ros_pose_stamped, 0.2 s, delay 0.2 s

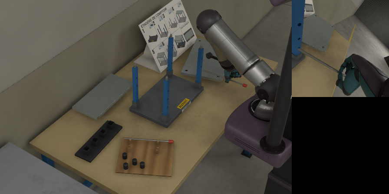R 431 -319 152, 0 1 -100, 16 -99 -1, 0, tips 17 36 106, 19 52 108, 7 43 64, -9 40 58, -20 38 54. Base. Camera -531 1310 1564, 53 -56 -63, -73 -69 0
pose: {position: {x: 0.4306, y: -0.3193, z: 0.1525}, orientation: {x: -0.997, y: -0.079, z: 0.002, w: 0.004}}
gripper: {position: 0.0000}
thumb: {thumb_x: 0.0170, thumb_y: 0.0362, thumb_z: 0.1059}
index: {index_x: 0.0190, index_y: 0.0523, index_z: 0.1077}
middle: {middle_x: 0.0066, middle_y: 0.0435, middle_z: 0.0644}
ring: {ring_x: -0.0093, ring_y: 0.0404, ring_z: 0.0579}
little: {little_x: -0.0202, little_y: 0.0378, little_z: 0.0539}
base: {forward: 0.0000, left: 0.0000, turn_left: 0.000}

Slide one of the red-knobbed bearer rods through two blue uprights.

pose: {position: {x: 0.4345, y: -0.3321, z: 0.1549}, orientation: {x: -0.997, y: -0.073, z: 0.000, w: 0.000}}
thumb: {thumb_x: 0.0178, thumb_y: 0.0417, thumb_z: 0.1033}
index: {index_x: 0.0200, index_y: 0.0469, index_z: 0.1046}
middle: {middle_x: 0.0065, middle_y: 0.0435, middle_z: 0.0644}
ring: {ring_x: -0.0094, ring_y: 0.0407, ring_z: 0.0574}
little: {little_x: -0.0199, little_y: 0.0384, little_z: 0.0536}
base: {forward: -0.0001, left: 0.0000, turn_left: 0.000}
